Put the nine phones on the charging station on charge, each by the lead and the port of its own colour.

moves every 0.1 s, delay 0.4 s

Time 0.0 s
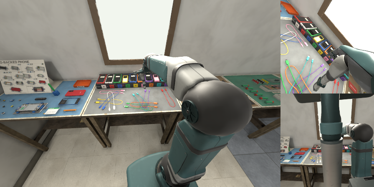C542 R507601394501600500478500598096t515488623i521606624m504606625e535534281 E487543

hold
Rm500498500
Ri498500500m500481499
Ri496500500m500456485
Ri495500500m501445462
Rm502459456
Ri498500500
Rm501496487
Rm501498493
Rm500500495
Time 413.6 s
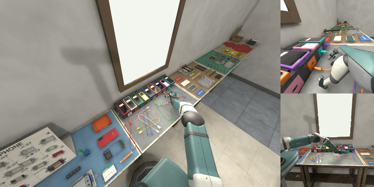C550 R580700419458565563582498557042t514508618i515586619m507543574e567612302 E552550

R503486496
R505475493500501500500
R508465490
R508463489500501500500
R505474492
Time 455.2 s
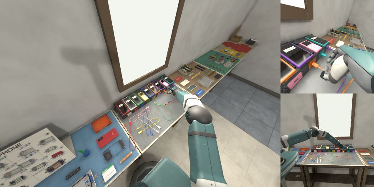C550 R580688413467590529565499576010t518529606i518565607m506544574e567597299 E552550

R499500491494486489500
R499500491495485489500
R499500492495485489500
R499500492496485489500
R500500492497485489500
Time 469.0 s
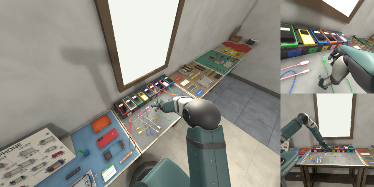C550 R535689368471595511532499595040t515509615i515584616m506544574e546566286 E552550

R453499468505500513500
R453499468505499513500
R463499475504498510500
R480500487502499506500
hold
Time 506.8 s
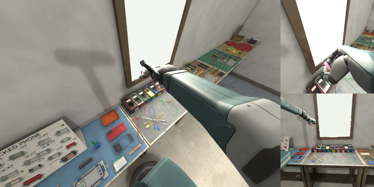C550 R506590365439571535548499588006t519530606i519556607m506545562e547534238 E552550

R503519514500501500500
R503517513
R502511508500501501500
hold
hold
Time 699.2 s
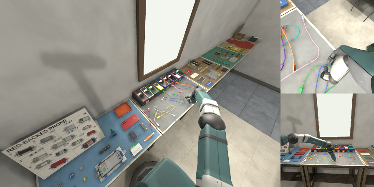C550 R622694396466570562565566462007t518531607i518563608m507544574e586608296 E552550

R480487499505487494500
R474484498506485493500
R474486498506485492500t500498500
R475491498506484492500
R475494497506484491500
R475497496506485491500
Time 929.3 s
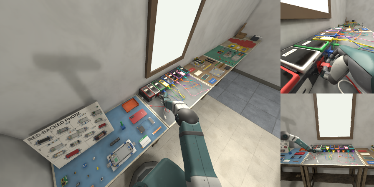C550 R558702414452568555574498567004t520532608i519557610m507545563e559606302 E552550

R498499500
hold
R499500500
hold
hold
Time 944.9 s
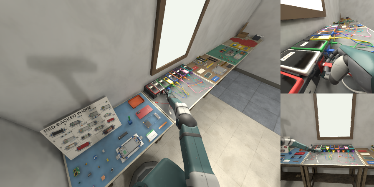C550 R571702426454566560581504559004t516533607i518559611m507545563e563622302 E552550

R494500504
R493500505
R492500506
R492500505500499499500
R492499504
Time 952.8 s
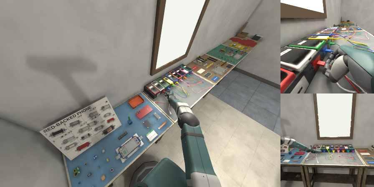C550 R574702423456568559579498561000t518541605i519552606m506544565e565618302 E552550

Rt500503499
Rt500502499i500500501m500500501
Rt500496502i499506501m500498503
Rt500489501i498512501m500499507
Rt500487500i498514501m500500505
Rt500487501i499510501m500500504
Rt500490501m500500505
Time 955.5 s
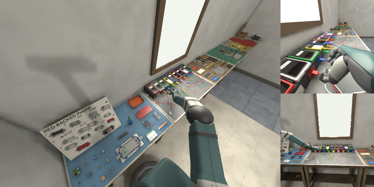C550 R580686413460573556580498560014t517526606i517567608m506543574e567593298 E552550

R501501485490488489500
R501500485490488490500
R501500486491488490500
R501500487492487490500
R501501487493486489500
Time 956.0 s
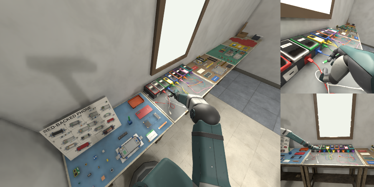C550 R581687404467589532567498574014t517526606i517567608m506543574e568587296 E552550

R501501487493486489500
R500501488494486490500
R500501489495486490500
R499503490496485490500
R498503491497485489500
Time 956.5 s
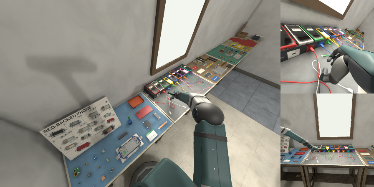C550 R582688396480597512548499588014t517526606i517567608m506543574e568583295 E552550

R497503492497485490500
R496503492498485490500
R495504492499485490500
R495504492500485489500
R496504492500485489500
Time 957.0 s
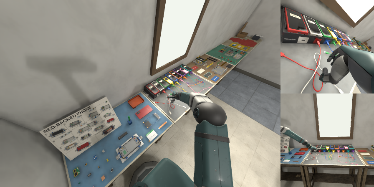C550 R582690390500600500520500598014t517526606i517567608m506543574e567581294 E552550

R496505492501486489500
R495505492502486489500
R495505492502486489500
R495505491503486488500
R495505491504486488500
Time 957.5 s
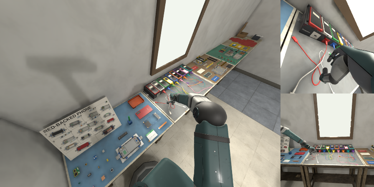C550 R581692386519598503493499600014t517526606i517567608m506543574e565579293 E552550

R494505490504487488500
R494506490505488488500
R495506490506488488500
R495506490507489488500
R494506489507489488500
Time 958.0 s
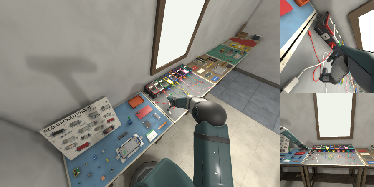C550 R579694382537591515468497595014t517526606i517567608m506543574e563577293 E552550

R494506489507490488500
R497504493505494492500
R499502497
hold
hold
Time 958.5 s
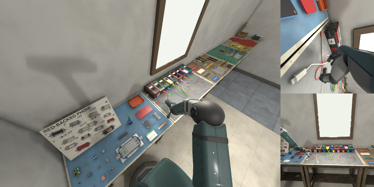C550 R576697377551579535449496586014t517526606i517567608m506543574e561578293 E552550

R502509505498503503500i500499500
R504517509496505506500t500503499i500497499m500500499
R503517508496505506500t499500500i500499500m500501500
R501512504t500501500
R500508502499501501500
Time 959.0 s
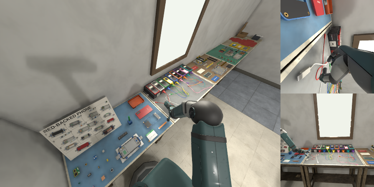C550 R576698378552578536448495585014t517526606i518567608m506543574e561579294 E552550

R500508500
R500507500
R499506500t500499500m500499500
R499504500
hold
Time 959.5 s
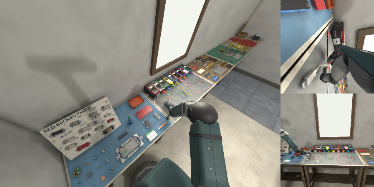C550 R577705380549582530452496588013t517528606i518566608m506544574e562585296 E552550

hold
Rt501504501i500495500
R500502499
R500503500i501495500
R500504500t501503500i501495500
Rt501503500i500495500
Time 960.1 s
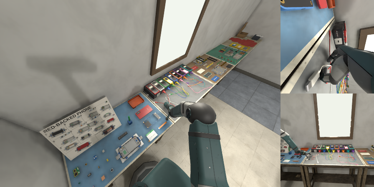C550 R577707380549582530452496588012t517528606i517566608m507543574e562586297 E552550

Rt501503500i500495500
Rt501503500i501495500
R501505498t501503500i501495500
Rt501503500i501495500
Rt501503500i500499500
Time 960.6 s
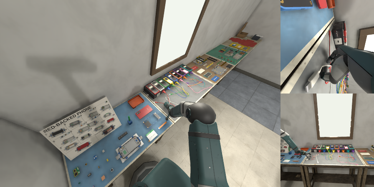C550 R577707380549582531452496588005t517532606i518560608m507543574e562586297 E552550

hold
Rt500503500
R501504498
hold
Rt501502500
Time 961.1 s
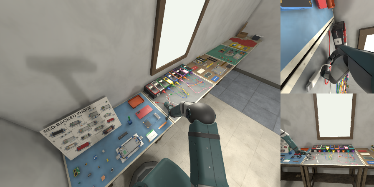C550 R577707380549582531452495588000t517536606i518558608m507543574e562586297 E552550

R501505498
Rt501503500
Ri500499500
hold
R501504498t500503500
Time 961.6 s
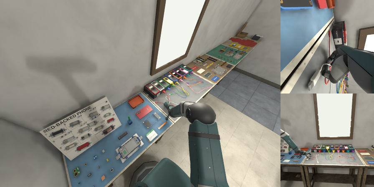C550 R577707380549582531452495588000t517538606i518559608m507543574e562586297 E552550

R500504499i500499500
Rt500503500
Rt501503500
R500505498t501503500
Rt501503500
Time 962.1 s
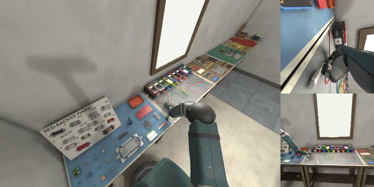C550 R577707380549582531452496588000t517541606i518559608m507543574e562586297 E552550

hold
Rt501504500
R500504499t501500499i500498499
Rt501505497i501494497m500500498
Rt502509494i502490495m500500497
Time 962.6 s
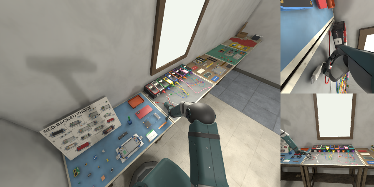C550 R577707380549582531452495588000t517544606i518559608m507543574e562586297 E552550

R500504498t502510494i502489495m500500497
Rm500500497
Rm500500497
R501504498m500500497
Rm500500497
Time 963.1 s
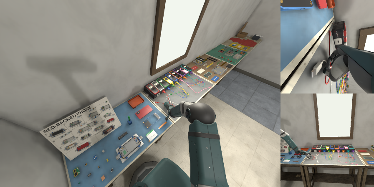C550 R577707380549582531452495588000t517545605i518558607m507543572e562586297 E552550

Rm500500497
Rm500500497
Rm500500497
hold
Rm500501498
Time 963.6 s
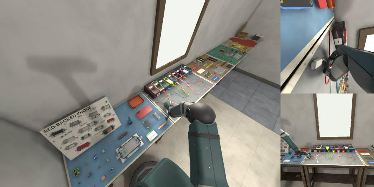C550 R577707380549582531452495588000t517545605i518558607m507543567e562586297 E552550

R500500500500500500500
R500497499499501501500t502507495i502492496m500501499
R501492498498502502500t501506496i501493497m500501499
R499487499496504505500t501504498i501495498
R496484502494507509500t500502499i500498499
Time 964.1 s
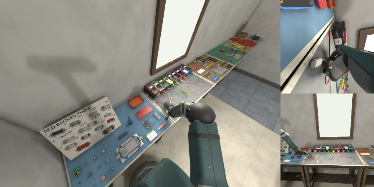C550 R577707380549582531452495588000t517545606i518558607m507544563e562586297 E552550

R493484506493509512500t500501499m500500502
R492486506493511513500i500498499m500499503
R494490506494512513500m500499504
R496495506495513513500
R496498507496514513500m500500502
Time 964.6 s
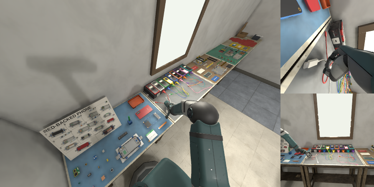C550 R575702380542588521460497591000t517544606i518558608m507545563e561581295 E552550

R497500507497515513500
R497500506498515512500m500500501
R497500505498515512500
R497500505499515512500
R498500505500515512500
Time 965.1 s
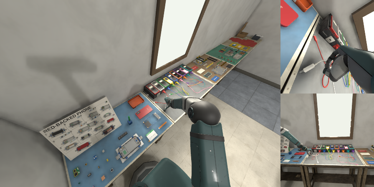C550 R572699383523597505482499598000t517544606i518558608m507544567e561581295 E552550

R498501505500515511500
R498501505501515511500
R498501504503516511500
R500501504504516511500
R501502504504515511500
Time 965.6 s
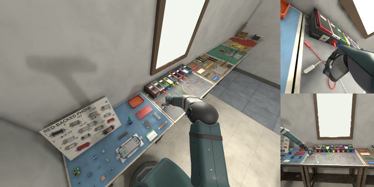C550 R569699386500600500513500599000t517544606i518558608m507544568e562583296 E552550

R501502503504515511500
R501502503505515511500
R501503503506515511500
R502503504507514511500
R502503504508514511500
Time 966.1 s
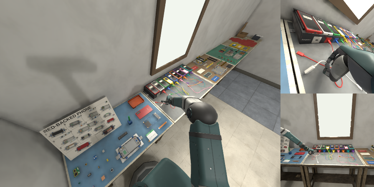C550 R568700388482598507537500593000t517544606i518558608m507544568e562585296 E552550

R502503504509513511500
R502503504510513511500
R502504504510512511500
R502507504511511511500
R501510503510509510500
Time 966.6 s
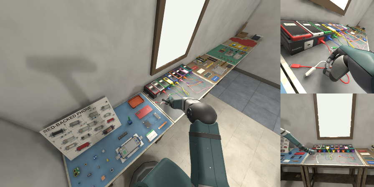C550 R568701391467591525560499580000t517544606i518558607m507544568e563587297 E552550

R501513501508507507500
R501511500505504504500
hold
hold
hold
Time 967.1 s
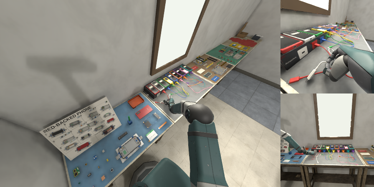C550 R569704394458576549575499566000t517544606i518558607m507544568e564593299 E552550

hold
R500491500
R500482501501501501500t501503499i501497499
R500477502t501503498m500500499
R500478504m500500498
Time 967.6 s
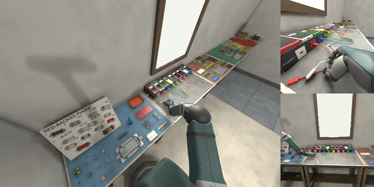C550 R569706394458575551576498565000t517544606i518558607m507544568e564595299 E552550

R501482510501500500500m500500497
R501487516502501501500m500501498
R501493520m500501498
R501495524502501502500
R501496525502501502500
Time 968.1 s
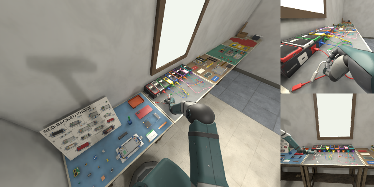C550 R569696396458574553577498564000t518544606i519558608m507544566e564588297 E552550

R501498522502501501500
R501498514
hold
hold
hold
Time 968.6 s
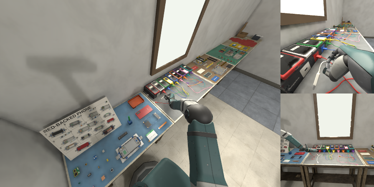C550 R569693408456571555578499563000t518544606i519558608m507545564e563594299 E552550

hold
hold
hold
hold
hold
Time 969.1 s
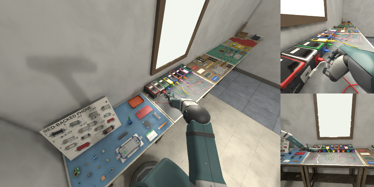C550 R570693409456571556578498563000t518544606i519558608m507545564e563595300 E552550

hold
hold
hold
hold
hold
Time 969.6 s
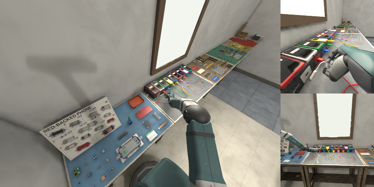C550 R570693409456571556578498563000t518544606i519558608m507545564e563595300 E552550

hold
R501505498
R502511496t500503499i500498499m500500501
R502513494t500502499m500499502
R502513492500501500500
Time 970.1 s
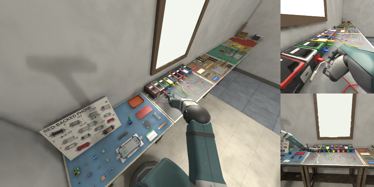C550 R570693409456571556578498563000t518544606i519558608m507545564e563595300 E552550

R502511489m500499502
R502510486i500499499
R502509484500501500500m500500502
R502509484
R500509485
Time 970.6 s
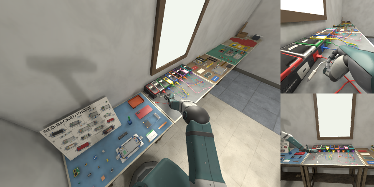C550 R571699405457571556578498563000t518544606i519558608m507544566e564597300 E552550

R499508485
R498508485
R498507487
R498505492
hold
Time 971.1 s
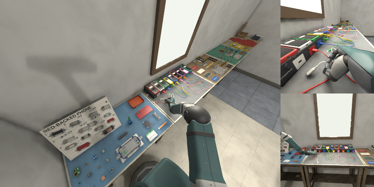C550 R571703398457571556579498562000t517544606i518558607m507544568e565596300 E552550

hold
hold
hold
hold
hold
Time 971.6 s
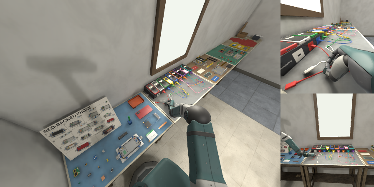C550 R570706394457571556579498562000t517544606i518558607m507544568e565596300 E552550

hold
R503495504
R505492508500501500500
R508492511501502501500
R510496512
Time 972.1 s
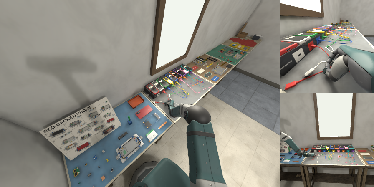C550 R570706394457571556579498562000t517544606i518558607m507544568e565596300 E552550

R511499512502502501500
R511502511502503501500
R509505507
R506508502
R504506499501501500500t500499500i500499500m500500502
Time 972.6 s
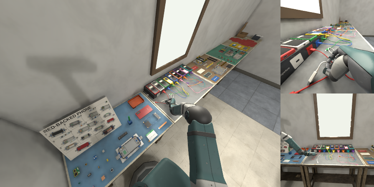C550 R574703399458570558580498560000t517544606i518558607m507544568e566598300 E552550

R502503499t500494500i500500501m500501503
Rt500492500i500501500m499501504
Rt501493500i500501500
Rm500500502
Rt500498500m500500502
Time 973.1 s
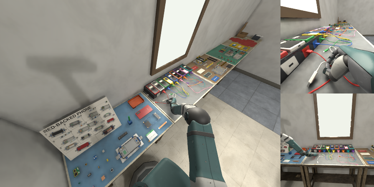C550 R577706401459568561581498558000t517543606i518558608m507544569e567601300 E552550

hold
hold
Rm500499501
hold
Rt500493500i499507500
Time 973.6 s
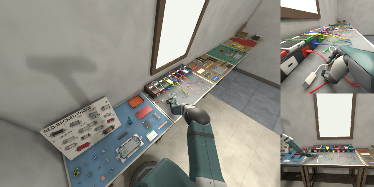C550 R577706401459568561581498558002t518535606i518559608m506544573e567602300 E552550

Rt500491502i499508500
Rt500493501
hold
Rt500499499
hold
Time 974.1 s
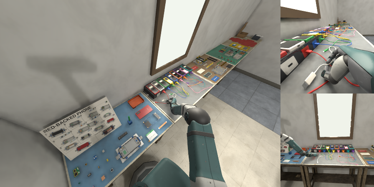C550 R577706401459568561581498558007t518531606i518563608m506543574e567601300 E552550

R500497500499500500500
R500489500496498498500
R500481499493496495500
R499481499490493493500
R497487499488491491500
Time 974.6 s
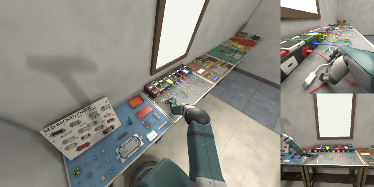C550 R577705401458568560581498558014t518526606i517567608m506543574e567601300 E552550

R496493500488490490500
R496496500489489490500
R495497500490488490500
R495497500490488490500
R496497500491487490500
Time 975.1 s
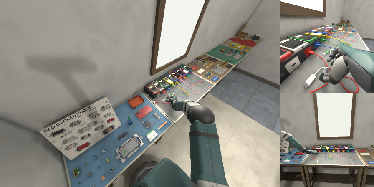C550 R577699400461581545575499567014t518526606i517567608m506543574e566592298 E552550

R496497500492487490500
R496497501493486490500
R495498500494486490500
R496498500495486490500
R496497500495486490500
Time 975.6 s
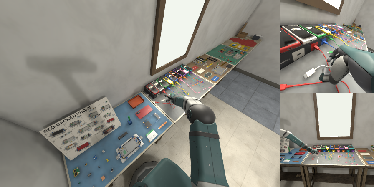C550 R575698399470593522558500581014t518526606i517567608m506543574e565591298 E552550

R496498500496485490500
R496498500496485490500
R496498500497485490500
R496498500498485490500
R496498500499485490500
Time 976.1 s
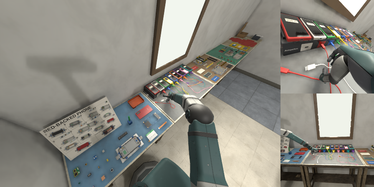C550 R573697399486599505533500594014t518526606i517567608m506543574e564592299 E552550

R496498500499485490500
R496498500500485490500
R496498500501487490500
R498499499501492494500
R500499500500497498500
